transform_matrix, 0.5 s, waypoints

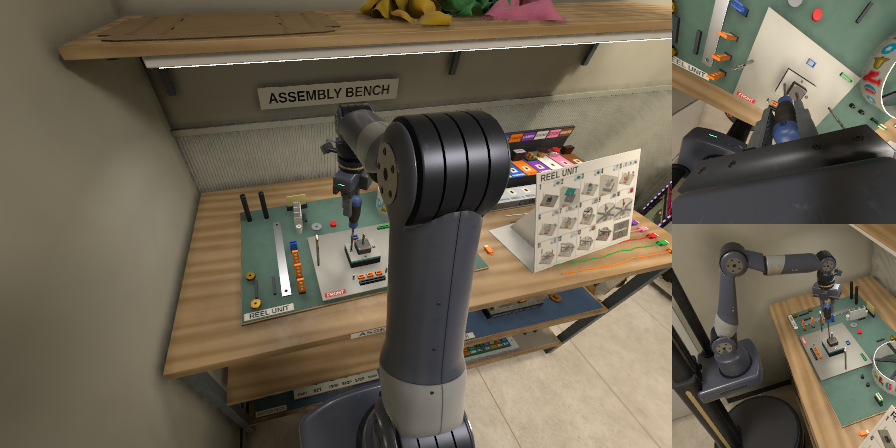R 531 -36 228, -1 0 -100, 75 -66 0, 31. Base. Camera 20 133 688, 70 -18 -70, -25 -97 0
matrix: 0.664 0.748 -0.005 0.531 0.748 -0.664 -0.004 -0.036 -0.007 -0.001 -1.000 0.228; gripper: 0.031
base: 0.000 0.000 0.000

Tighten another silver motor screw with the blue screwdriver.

matrix: 0.947 0.321 -0.008 0.533 0.321 -0.947 0.001 -0.041 -0.007 -0.004 -1.000 0.224; gripper: 0.022
